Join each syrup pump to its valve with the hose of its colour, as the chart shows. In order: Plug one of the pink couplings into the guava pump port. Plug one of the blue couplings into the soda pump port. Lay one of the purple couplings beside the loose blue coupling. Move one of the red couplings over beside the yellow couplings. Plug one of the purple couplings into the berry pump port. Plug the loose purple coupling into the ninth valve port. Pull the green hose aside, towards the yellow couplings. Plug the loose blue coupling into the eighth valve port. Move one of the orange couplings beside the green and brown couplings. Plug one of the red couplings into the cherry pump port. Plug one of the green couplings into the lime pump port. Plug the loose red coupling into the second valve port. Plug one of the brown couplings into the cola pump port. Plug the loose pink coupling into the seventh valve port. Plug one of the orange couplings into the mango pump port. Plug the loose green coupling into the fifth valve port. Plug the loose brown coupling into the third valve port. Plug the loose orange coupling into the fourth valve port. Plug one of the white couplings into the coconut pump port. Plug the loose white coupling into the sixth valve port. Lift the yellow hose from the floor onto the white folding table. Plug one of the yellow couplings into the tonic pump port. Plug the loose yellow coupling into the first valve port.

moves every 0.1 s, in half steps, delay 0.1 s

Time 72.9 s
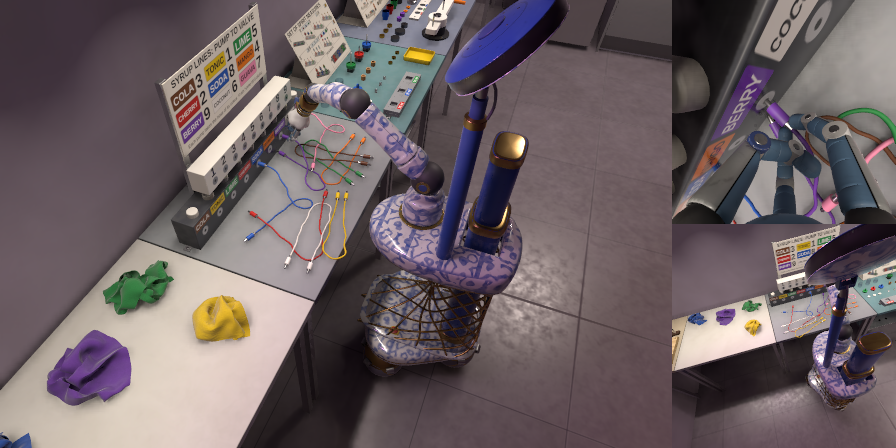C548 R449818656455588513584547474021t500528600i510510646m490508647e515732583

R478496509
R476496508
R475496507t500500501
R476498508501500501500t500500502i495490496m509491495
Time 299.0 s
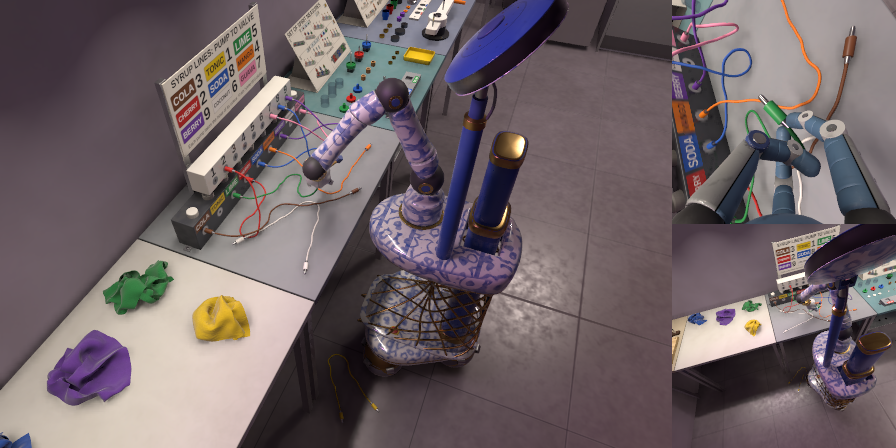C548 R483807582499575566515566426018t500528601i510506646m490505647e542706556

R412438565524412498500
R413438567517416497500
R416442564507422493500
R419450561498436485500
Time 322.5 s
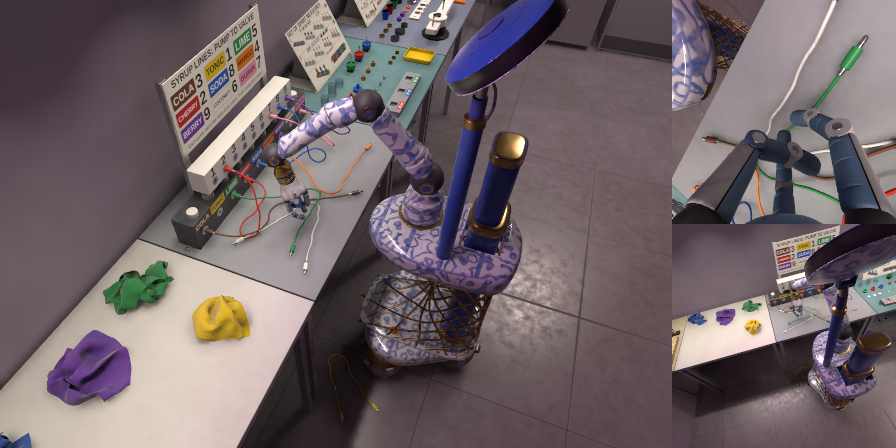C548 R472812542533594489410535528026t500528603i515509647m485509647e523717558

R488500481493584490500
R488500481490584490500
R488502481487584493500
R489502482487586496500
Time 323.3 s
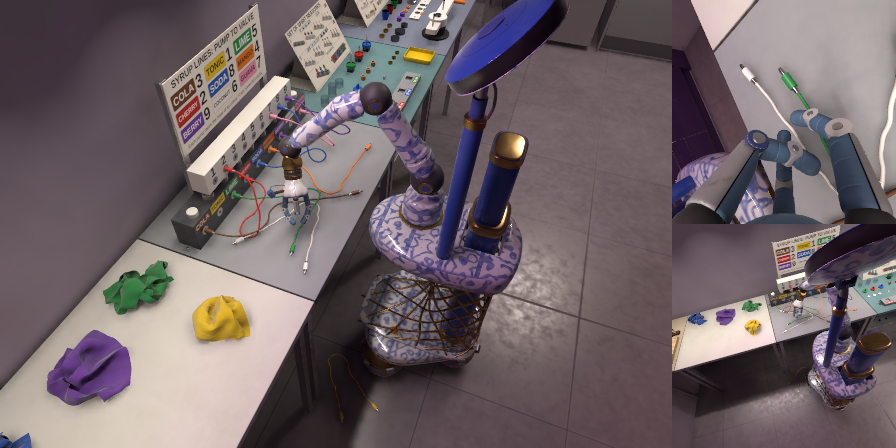C548 R466814531500585447500553585026t500528603i515509647m485509647e531711561

R495532487496540502500
R497534489496526502500
R498534493499514501500
R500528494
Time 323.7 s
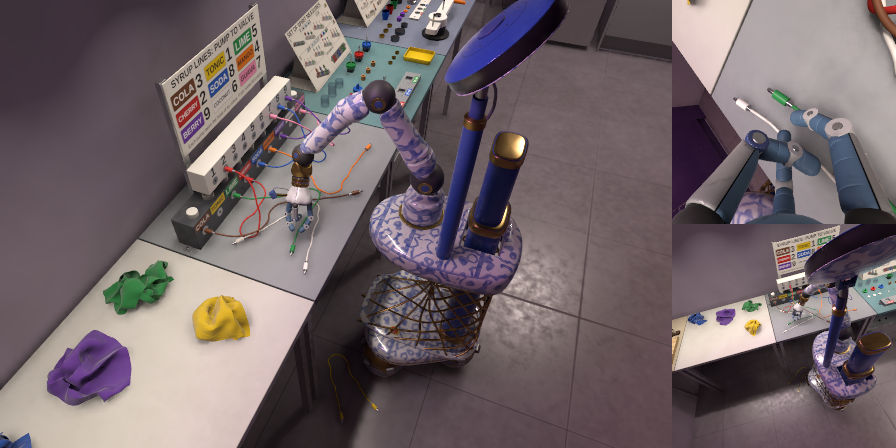C548 R464820529486583446521556580026t500529603i515509647m485509647e532711561

R500520494
R500514497
hold
R500502500
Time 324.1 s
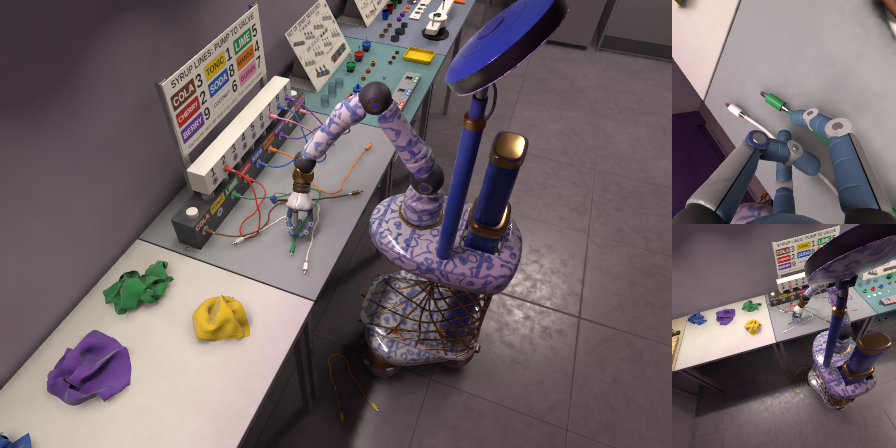C548 R464825528485583447523556580026t500528603i515509647m485509647e529713562

hold
hold
R500502494499496501500
R497506489499492501500
R491512483500488500500
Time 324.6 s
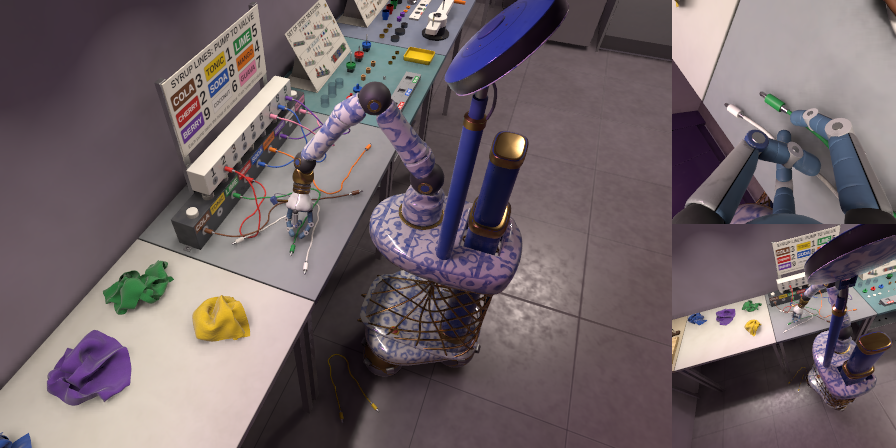C548 R464825528485583446522556580026t500528603i515509647m485509647e529713562

R489518479500488500500
R491520481500490500500
R494520489500494500500
R497516494
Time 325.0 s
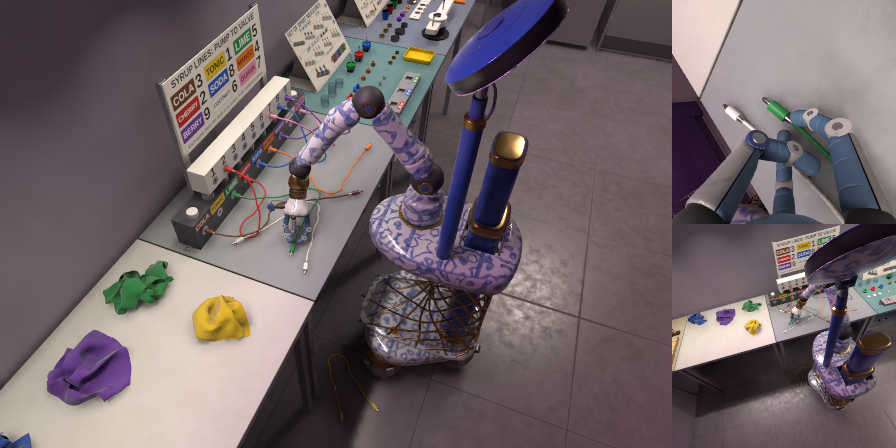C548 R462828524489583445515556581026t500529603i515509647m485509647e524717562

R500510497
hold
Rm499502501
Ri501503502m499503502
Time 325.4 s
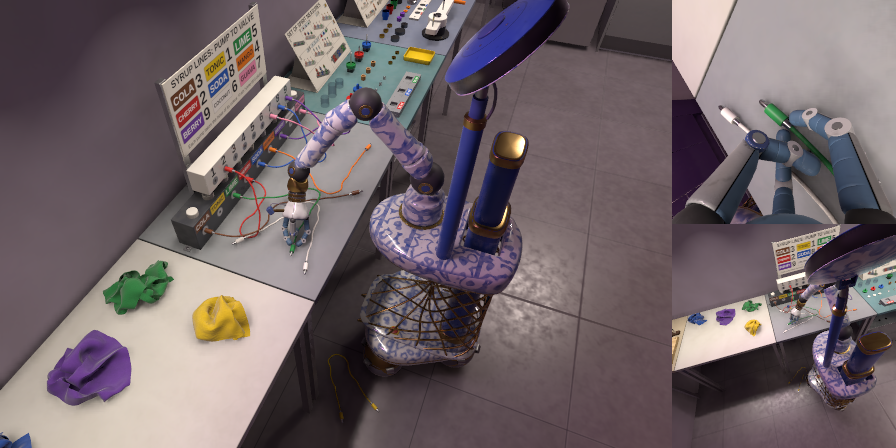C548 R462831523490583445514556582025t500528603i515507646m486507646e522718562

Ri502504502m498505502
Ri492498501m508498501
Ri486494494m514494494
Ri487495494m513495494
Ri491499496m509499496
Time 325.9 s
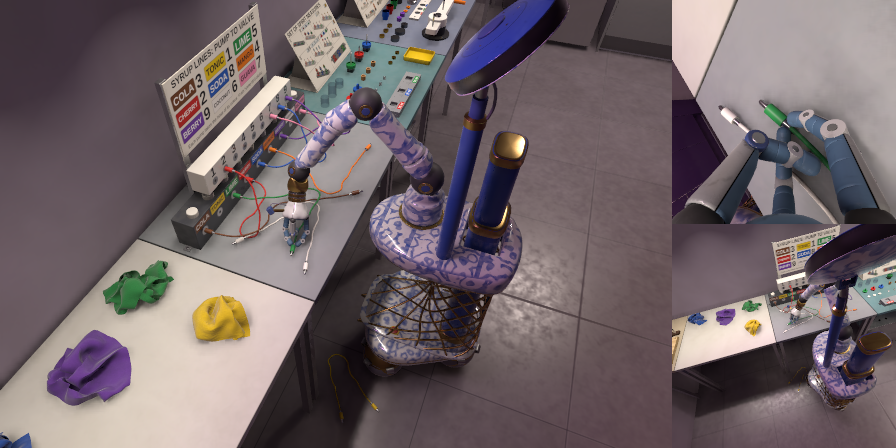C548 R462831523490583445514556582019t500529603i510505647m490505647e522718562

R500500500i491501497
Rm508501497
hold
hold
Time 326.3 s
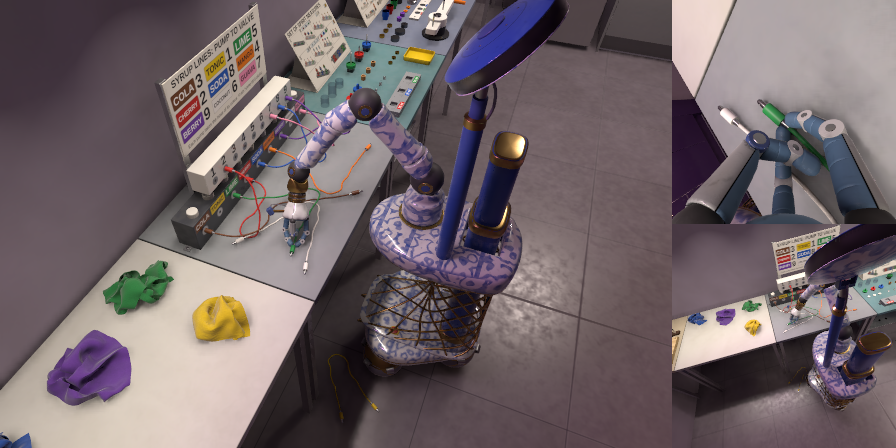C548 R462831523490583445514556582018t500528603i510504646m490504646e522718562

hold
hold
hold
R500490500
R500478503
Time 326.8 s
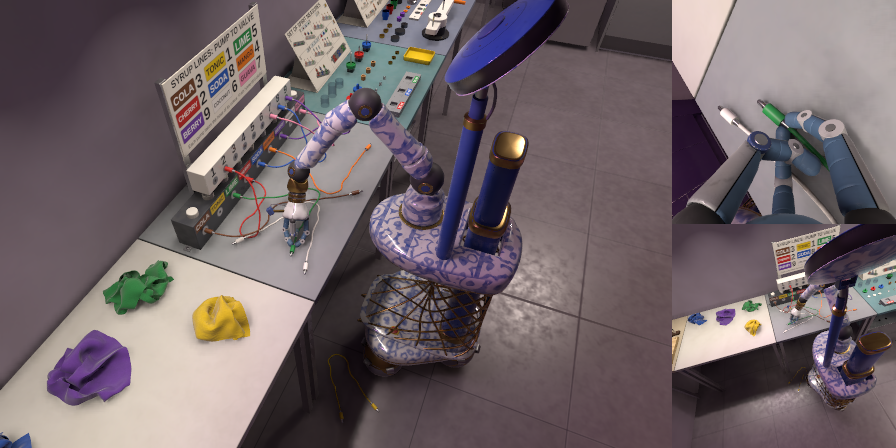C548 R462831523490583445514556582018t500529603i510504646m490505646e522718562

R500466511499506499500
R498456526500516497500
R496448548498528496500
R494446568497540494500
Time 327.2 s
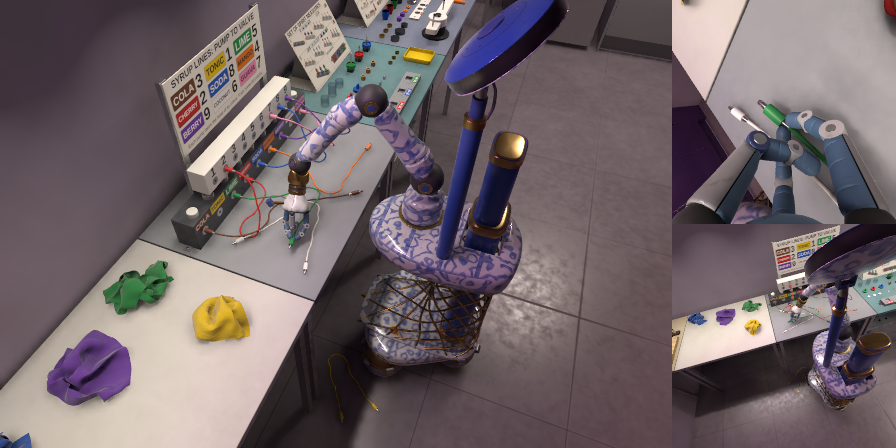C548 R461823527486583446521556580018t500529603i510505646m490505646e527715561

R493452592496554493500
R493456611493566490500
R493462622490572493500
R492464626487574496500
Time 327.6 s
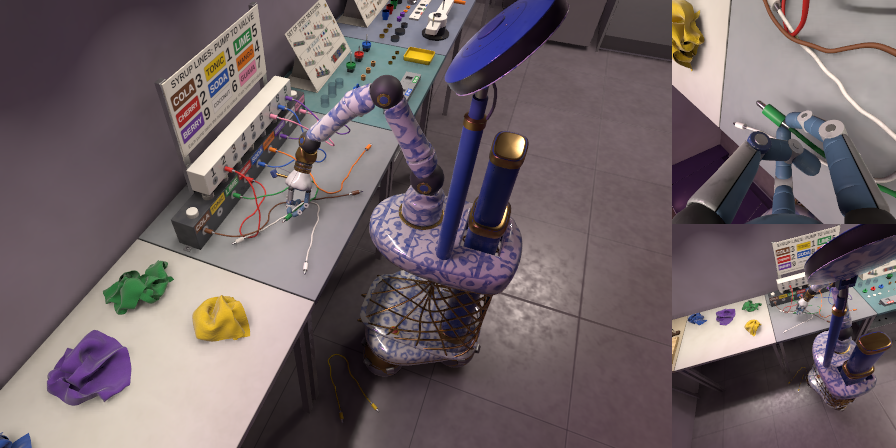C548 R460813547469582451554557561018t500528603i510505646m490505646e537709563

R489460626486576501500
R487456622486576503500
R483450615486576506500
R479444611488576508500
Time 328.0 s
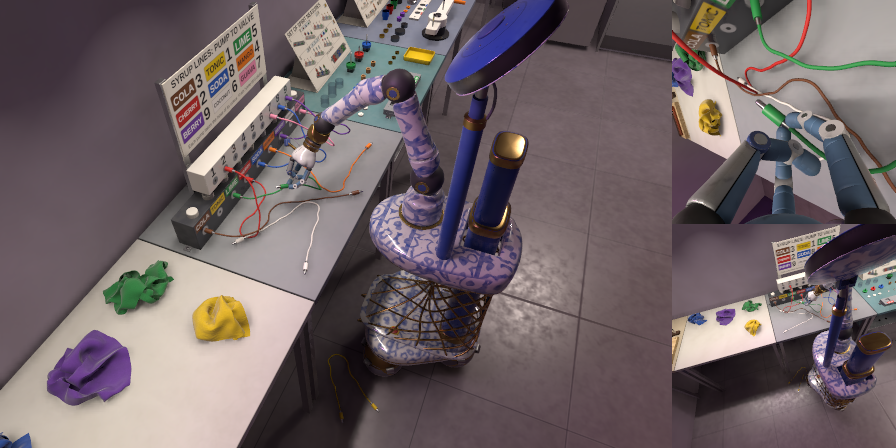C548 R456803577442576469577563511018t500529603i510505646m490505646e548704566

R473438609489574503500
R467438600490568499500
R461444589491556495500
R456454577492544488500
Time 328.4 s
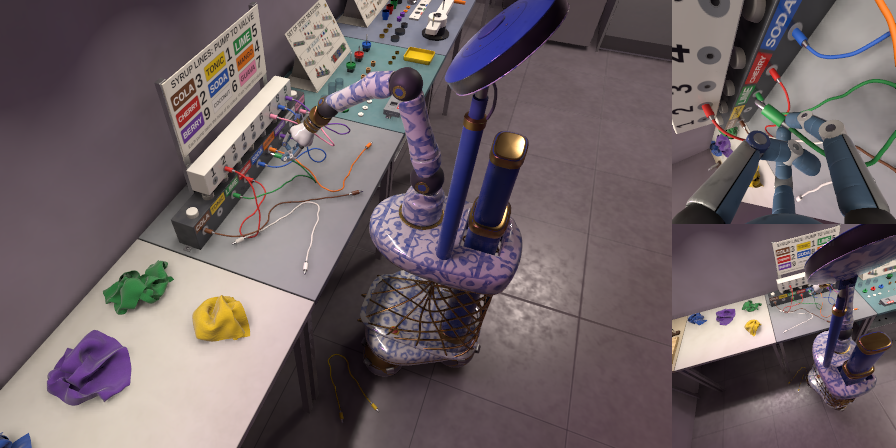C548 R450790599434574493572562469018t500528603i510505646m490505646e551703565

R453468563491532483500
R456480547491520481500
R463492531494508483500
R471498517495500487500
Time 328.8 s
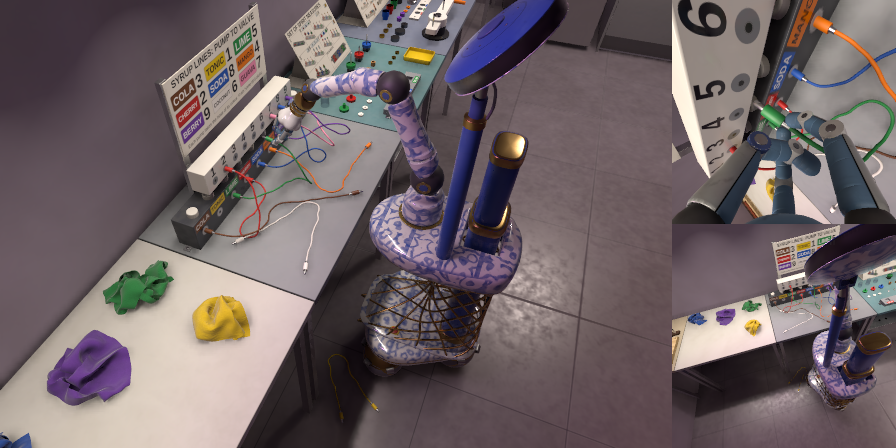C548 R442786610442581498573551454018t500529603i510505646m490505646e543707566

R481500509
R489500503500500497500
R496500502
hold
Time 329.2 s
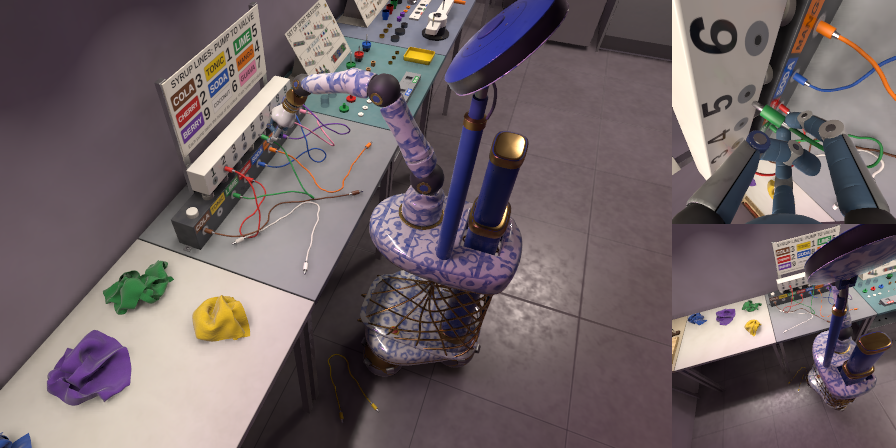C548 R438786611446584497575547453018t500529603i510505646m490505646e536710568

hold
hold
R494500500497498494500
R489500500495496490500
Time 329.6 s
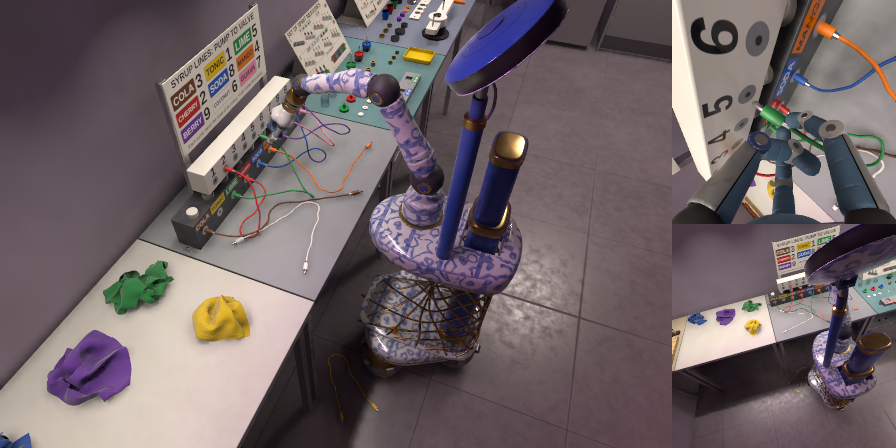C548 R438786611446584497575546453018t500528603i510505646m490505646e536710568

R487502502495498490500
R492502503497498492500
hold
R499500501
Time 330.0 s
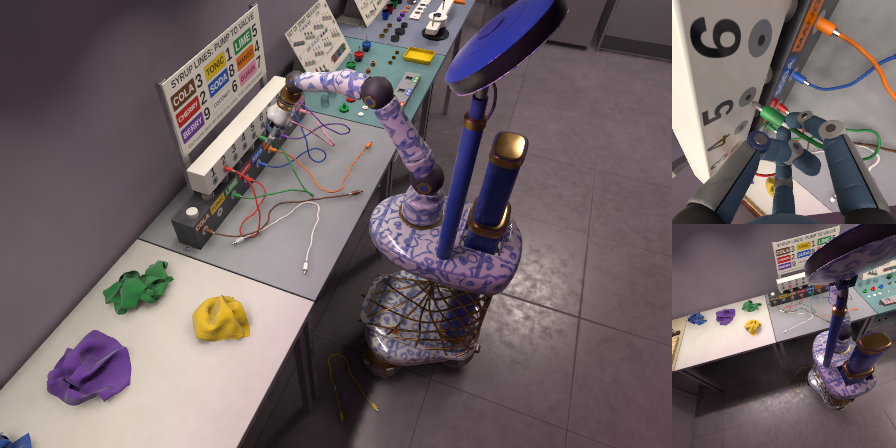C548 R436786612452588493579540454018t500529603i510505646m490505646e531713569

R500500500499500499500
hold
hold
hold
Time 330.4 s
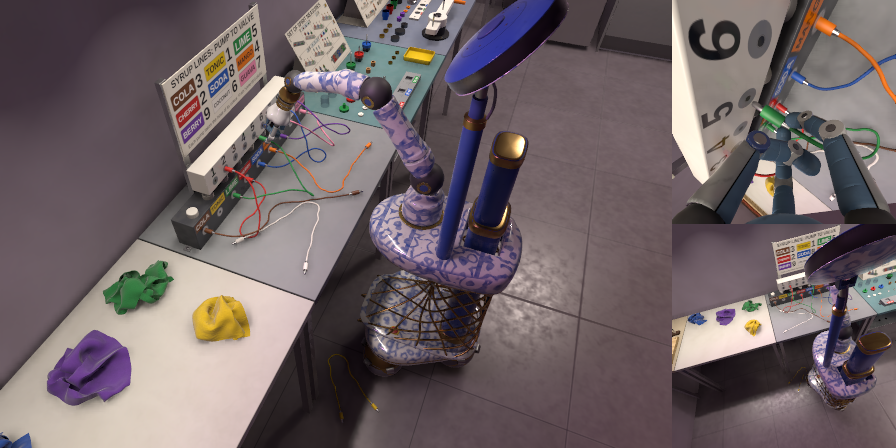C548 R436787612453588493580539453018t500528603i510505646m490505646e530714570

hold
R500498500
R499496499
hold
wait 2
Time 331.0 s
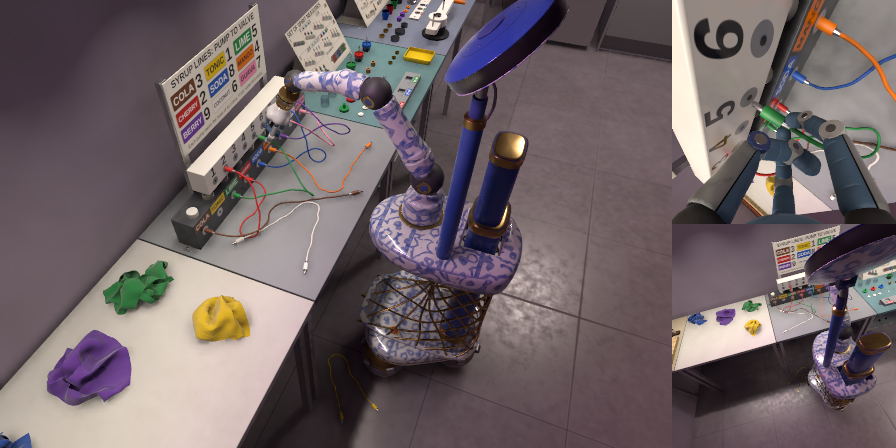C548 R436786611453588493580539453018t500529603i510505646m490505646e530714570

R501502501
R499502501501502501500
R494500503
R492498503
R490500505
